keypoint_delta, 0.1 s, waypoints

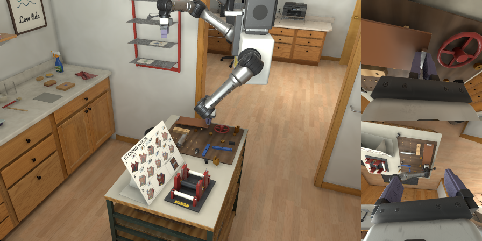R -95 496 1935, 0 100 0, 5 0 100, 94. L 216 1128 1919, 1 100 1, 95 -1 -33, 10. Base. Camera 1195, 0 50 86, 100 -1 0

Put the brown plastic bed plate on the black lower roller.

R500501500 L512461435488501506505500494 B500500500
